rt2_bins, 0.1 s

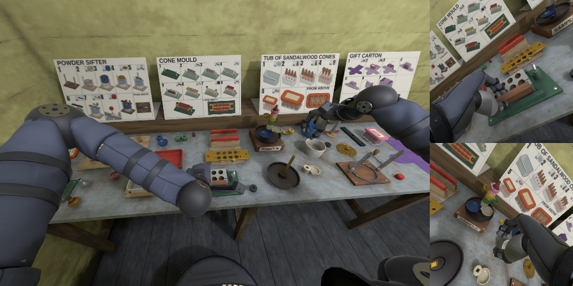R 523 -422 178, 0 0 -100, 100 -1 0, 28, tips 15 26 124, 24 68 125, 6 68 125, -10 40 66, -21 39 59. L 400 -5 79, 15 -6 -99, -99 -1 -15, 10, tips 14 -35 124, 23 -60 125, 6 -60 125, -10 -43 56, -22 -42 51. Base. Camera 131 -8 550, 71 -7 -70, -10 -100 0

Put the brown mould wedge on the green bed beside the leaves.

0 128 128 128 128 128 128 183 128 128 128 128 128 128 128 128 128 128 128 128 128 128 128 128 128 127 128 128 128 255 129 128 129 128 128 128 128 128 128 128 128 128 128 128 128 128 128 128
